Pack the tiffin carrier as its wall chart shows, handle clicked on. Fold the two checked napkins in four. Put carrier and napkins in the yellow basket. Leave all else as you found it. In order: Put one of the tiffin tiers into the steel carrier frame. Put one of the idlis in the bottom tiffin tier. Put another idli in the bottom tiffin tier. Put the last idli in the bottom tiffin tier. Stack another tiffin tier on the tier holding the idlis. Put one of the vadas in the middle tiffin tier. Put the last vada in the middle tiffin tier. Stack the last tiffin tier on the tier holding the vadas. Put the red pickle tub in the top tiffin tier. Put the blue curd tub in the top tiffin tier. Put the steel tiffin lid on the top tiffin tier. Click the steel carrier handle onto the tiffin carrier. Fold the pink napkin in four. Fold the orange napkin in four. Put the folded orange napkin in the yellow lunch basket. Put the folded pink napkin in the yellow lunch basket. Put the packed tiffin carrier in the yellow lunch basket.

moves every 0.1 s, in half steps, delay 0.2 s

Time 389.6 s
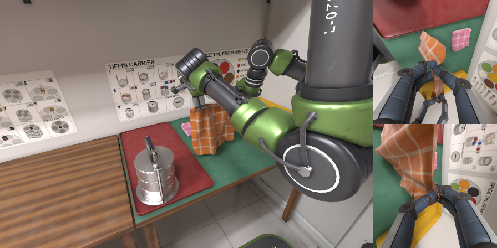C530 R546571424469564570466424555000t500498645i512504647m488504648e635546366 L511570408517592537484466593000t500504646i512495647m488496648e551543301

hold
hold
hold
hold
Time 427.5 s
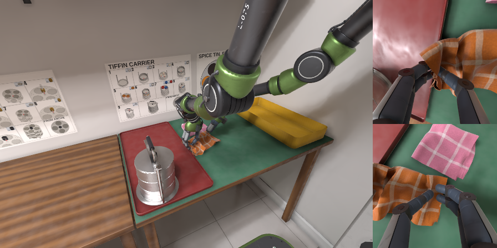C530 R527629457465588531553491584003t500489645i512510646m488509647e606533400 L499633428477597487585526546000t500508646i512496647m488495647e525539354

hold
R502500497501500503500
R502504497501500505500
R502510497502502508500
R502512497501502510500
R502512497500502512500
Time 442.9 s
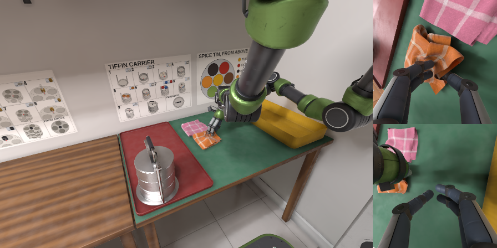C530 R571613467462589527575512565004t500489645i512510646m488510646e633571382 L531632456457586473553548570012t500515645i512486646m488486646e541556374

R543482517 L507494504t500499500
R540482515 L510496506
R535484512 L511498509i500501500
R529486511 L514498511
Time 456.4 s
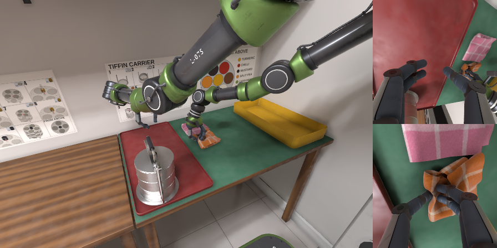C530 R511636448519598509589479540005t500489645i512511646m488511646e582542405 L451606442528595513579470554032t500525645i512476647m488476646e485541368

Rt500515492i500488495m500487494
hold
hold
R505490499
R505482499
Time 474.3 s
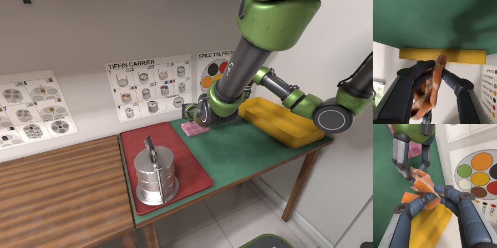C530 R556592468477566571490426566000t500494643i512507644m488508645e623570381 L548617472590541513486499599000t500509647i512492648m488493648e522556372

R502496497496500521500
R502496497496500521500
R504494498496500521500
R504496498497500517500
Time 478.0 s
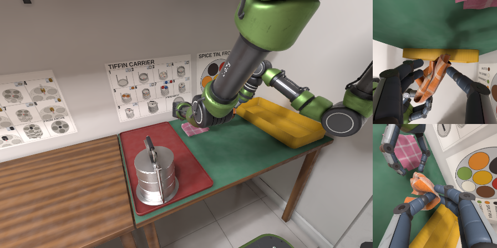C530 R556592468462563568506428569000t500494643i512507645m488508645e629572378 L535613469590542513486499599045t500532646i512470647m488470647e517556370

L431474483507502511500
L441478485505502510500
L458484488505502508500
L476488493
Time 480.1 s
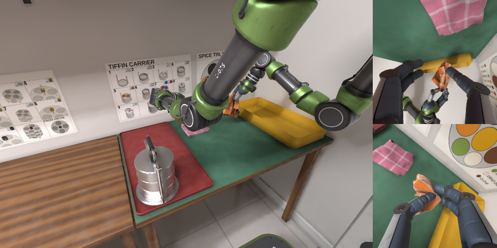C530 R563588476474574562550455574000t500494642i512507645m488507645e627570385 L507603464576564511501481598045t500532646i512470647m488470647e509556367

R524488522477536519500 L475484492509508515500
R523488524479536520500 L475486492509510515500
R525488525478536521500 L476486490508510517500
R525490525478536521500 L476488490508510517500
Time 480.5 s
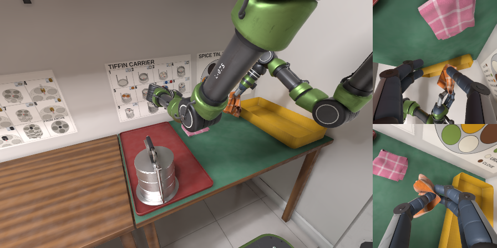C530 R567586480478579558569471566000t500494642i512507645m488507645e627570388 L503601463571570512508476597045t500532646i512470647m488470647e508556366

R525490525478536521500 L477488488508508517500
R525490525479534520500 L475488487509508515500
R527490526479536520500 L475488487511508516500
R532490529481538516500 L475490487511510516500
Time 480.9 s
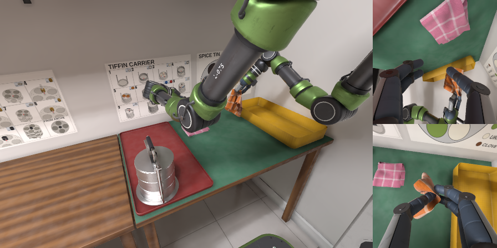C530 R571585484479583551584488553000t500494642i512507645m488507645e628569391 L498599461564576512516472595045t500532646i512470647m488470647e508556366

R536492534483540516500 L473492486509510515500
R539492536486540515500 L472492485508510514500
R542492539488542516500 L469492481509510512500
R542492539488542516500 L466492479507510511500
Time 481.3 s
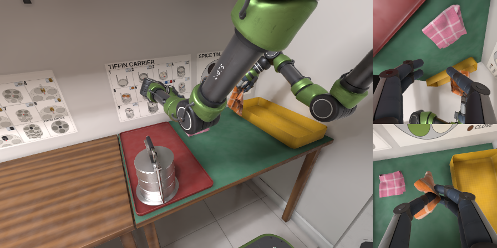C530 R576584489481587546594502534000t500494642i512507645m488507645e629568394 L494598460558580514523468592045t500532646i512470647m488470647e507556364

R543494540489542514500 L462492477507512511500
R542496539489542514500 L461492476505512510500
R543496540489542514500 L462494474506512509500
R543496540488542516500m500488495 L463496473506512509500
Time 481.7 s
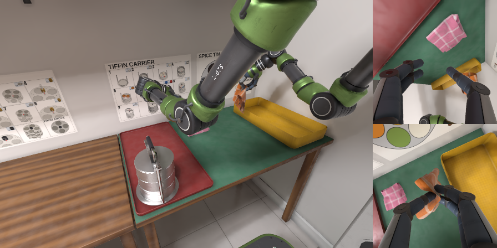C530 R582583496484589543599513511000t500494642i512507645m488507645e630567396 L488597457553584514531466589045t500532646i512470647m488470647e505556364

R543496540488542516500 L463498473506512509500
R543496540488542516500 L466500472505512510500
R544496539487544513500i500488495 L466500472505512510500
R544496539487544513500 L466500472505510510500
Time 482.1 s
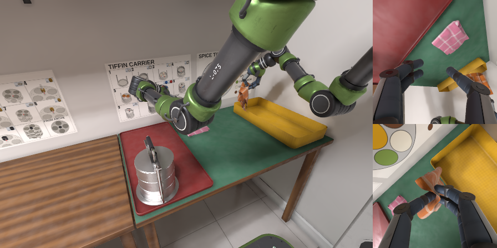C530 R589582503486591540597521486000t500494642i512507645m488507645e631567399 L481597452549586514538464585045t500532646i512470647m488470647e502555363

R543496540489542514500 L464500471506510509500
R543496540488542516500 L464500471506510509500
R543498538488542516500 L464500471506512509500
R541500537489542514500 L466502472505512510500
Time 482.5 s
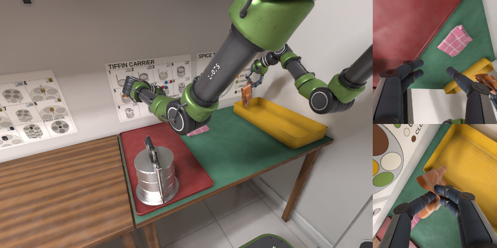C530 R596582510488592536588527461000t500494642i512506645m488507645e632565403 L475597448545588514546464581045t500532646i512470647m488470647e500555362

R539502536489542514500 L464502471505512510500
R537504535487542513500 L466500472506512509500
R536508536489542514500 L464500471506512509500
R542518542492540514500 L464500471506512509500
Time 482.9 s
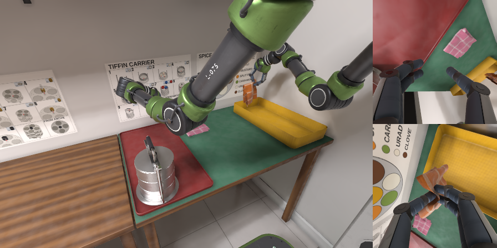C530 R603582516488594532573530439000t500494642i512506645m488507645e633564406 L469598444541590514553464577045t500532646i512470647m488470647e498554361

R548532548494536513500 L466500472505510510500
R550550552497532512500 L467500470505510510500
R547562550500530512500 L467500473506510509500
R539560540501526510500 L472500476505510508500
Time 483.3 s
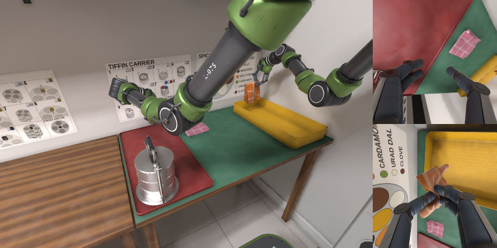C530 R610585523487595529555531423000t500494642i512506645m488507645e635562410 L463598439538591515560464572045t500532646i512470647m488470647e495553360

R527546528503520507500 L478500482
R514526516502512504500 L488500488502504504500
L495498492
hold
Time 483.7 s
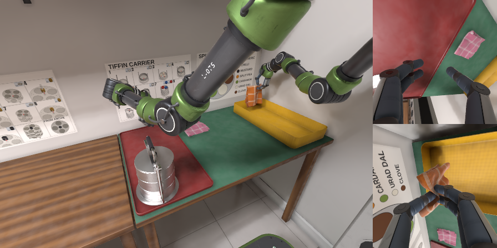C530 R616595531486594531540534415000t500494642i512506645m488506645e636560413 L458598436534593515565465568045t500532646i512470647m488470647e493553358

hold
hold
hold
hold
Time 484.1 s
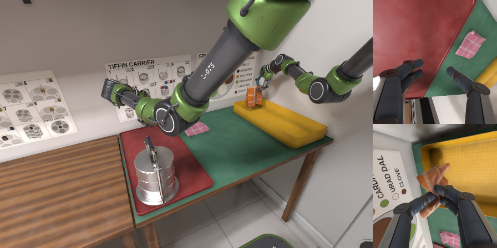C530 R617596532486594532538535414000t500494642i512506645m488507645e636560413 L457598435534593516566465567045t500532646i512470647m488470647e493553358

hold
hold
R499498497
hold
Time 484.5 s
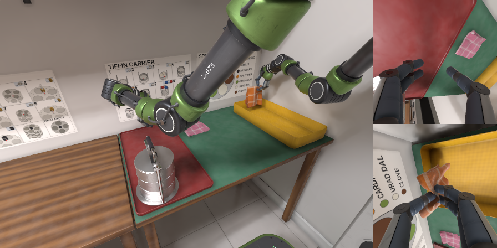C530 R617597532486594532538535414000t500494642i512506645m488506645e636560413 L457598435534593516566465567045t500532646i512470647m488470647e493553358

hold
R501498498
hold
hold
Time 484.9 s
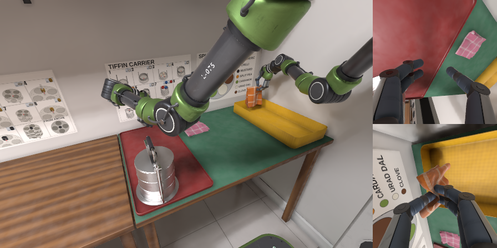C530 R617597532486594532538535414000t500494642i512506645m488507645e636560413 L457598435534593516566465567045t500532646i512470647m488470647e493553358

hold
hold
R499502502503500502500
R499506506507500504500
R496512510510500506500
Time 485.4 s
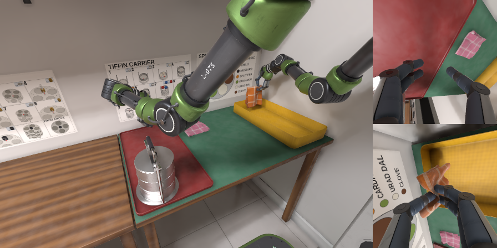C530 R617597532486594532538535414000t500494642i512506645m488507645e636560413 L457598435534593516566465567045t500532646i512470647m488470647e493553358

R494516513515500507500
R493518515518500509500
R493520515519500507500
R493518515518500509500
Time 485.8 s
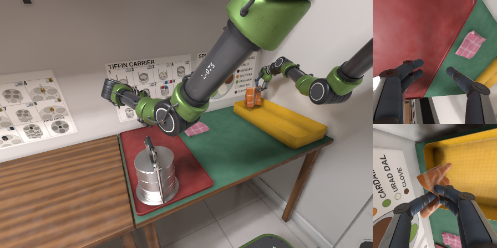C530 R616599534484591538537541417000t500494642i512506645m488507645e636561412 L457598435534593516566465567045t500532646i512470647m488470647e493553358

R494520513518500509500
R495520511518500509500
R498522508518500509500
R498524503519500507500
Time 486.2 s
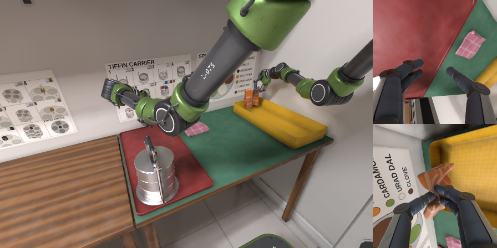C530 R614602537479586547535551422000t500494642i512506645m488507645e637561411 L457598435534593516566465567045t500532646i512470647m488470647e493553358

R501528498516500508500
R502528492515500507500
R506530487513500506500t500515493
R509530482511500505500
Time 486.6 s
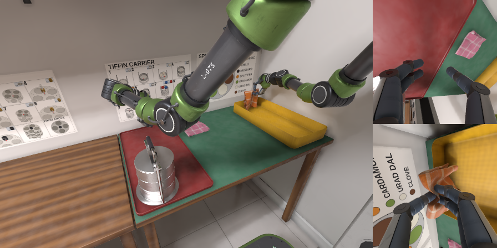C530 R614606538476580555533560427000t500494642i512506645m488507645e637562409 L457598435534593516566465567045t500532646i512470647m488470647e493553358

R510530480511500505500
R510530480511500505500t500515492m500488494
R511530478511500505500i500487494m500487494
R509524482
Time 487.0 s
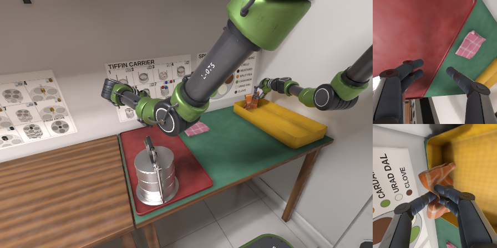C530 R615611536473575560531566431000t500495643i512507645m488507645e638564406 L457598435534593516566465567045t500532646i512470647m488470647e493553358

R508516486505500503500
R505508491503500502500
hold
hold
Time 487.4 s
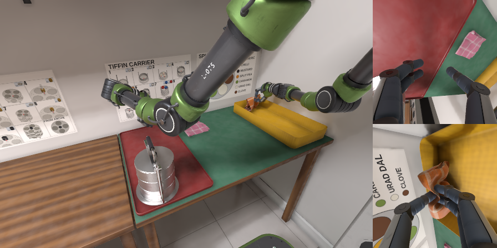C530 R616615533472572563530569434000t500495643i512507645m488507645e638565403 L457598435534593516566465567045t500532646i512470647m488470647e493553358

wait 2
R502496492
R505496484502500501500
R509494477503500502500
R512492472
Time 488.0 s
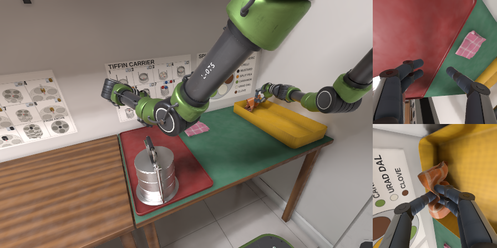C530 R616616533472572564529570435000t500495643i512507645m488507645e638566402 L457598435534593516566465567045t500532646i512470647m488470647e493553358

R514494469505500503500
R515496467506500501500
R516502465
R515504467506500501500
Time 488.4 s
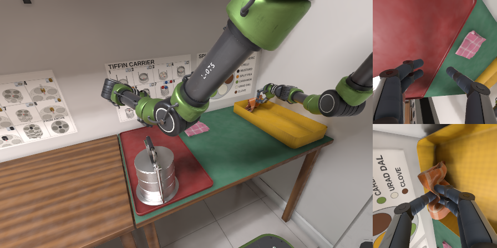C530 R618615529471570565529571436000t500495643i512507645m488507645e639567397 L457598435534593516566465567045t500532646i512470647m488470647e493553358

R515508467
R514510469505500503500
R511510474
R508506479
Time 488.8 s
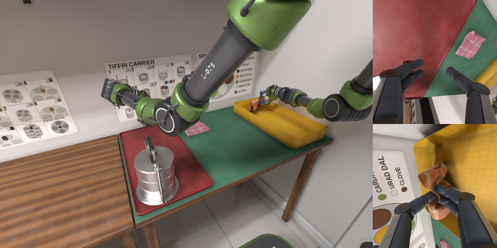C530 R620616524471568567528573438000t500495643i512507645m488507645e640569392 L457598435534593516566465567045t500532646i512470647m488470647e493553358

hold
R504502493
hold
hold
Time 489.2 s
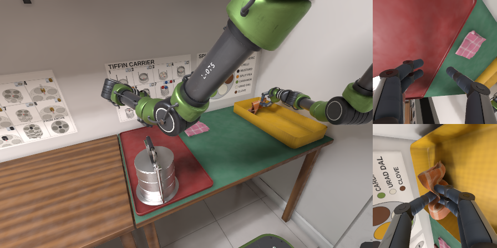C530 R622617521470567568527574439000t500495643i512507645m488507645e640570388 L457598435534593516566465567045t500532646i512470647m488470647e493553358

hold
hold
R499486502498500499500
R497474505495500497500
R494460510490500496500
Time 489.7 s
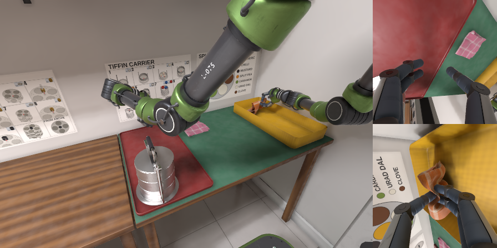C530 R622618520470567568527574439000t500495643i512507645m488507645e640570388 L457598435534593516566465567045t500532646i512470647m488470647e493553358

R493452515487500494500
R493448519485500493500
R490448524485500493500
R487452529484500492500
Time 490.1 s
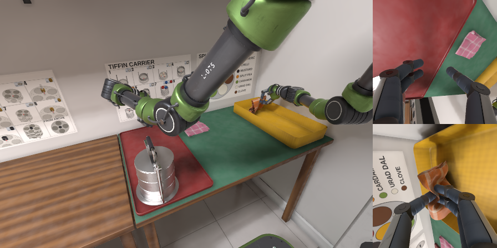C530 R621613522471570565529571436000t500495643i512507645m488507645e640570389 L457598435534593516566465567045t500532646i512470647m488470647e493553358

R484458537482502491500
R483468543481502493500
R481476547481502493500
R480480549484500492500
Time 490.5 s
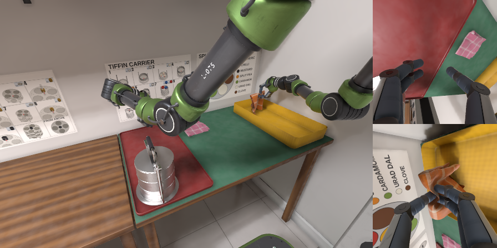C530 R619605527474577558532564430000t500495643i512507645m488507645e639568395 L457598435534593516566465567045t500532646i512470647m488470647e493553358

R480482549484500492500
R482486541487500494500
R487490529490500496500
R493494515
